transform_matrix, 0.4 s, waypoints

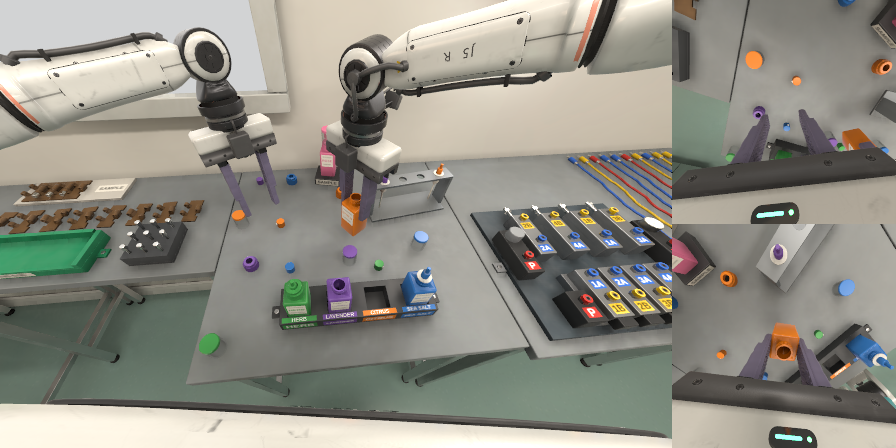R 493 -24 129, 1 0 -100, -72 -69 -1, 43. L 492 181 134, -14 -10 -98, 61 -79 0, 54. Base. Camera 147 3 485, 64 3 -77, 4 -100 0
right matrix: 0.694 -0.719 0.012 0.493 -0.719 -0.695 0.003 -0.024 0.007 -0.011 -1.000 0.129; gripper: 0.043
left matrix: 0.782 0.608 -0.140 0.492 0.599 -0.794 -0.103 0.181 -0.174 -0.003 -0.985 0.134; gripper: 0.054
base: 0.000 0.000 0.000

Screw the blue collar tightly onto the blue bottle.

right matrix: 0.993 -0.119 -0.002 0.377 -0.119 -0.993 0.001 -0.059 -0.002 0.000 -1.000 0.131; gripper: 0.037
left matrix: 0.121 0.992 -0.027 0.575 0.963 -0.124 -0.237 0.195 -0.239 0.003 -0.971 0.110
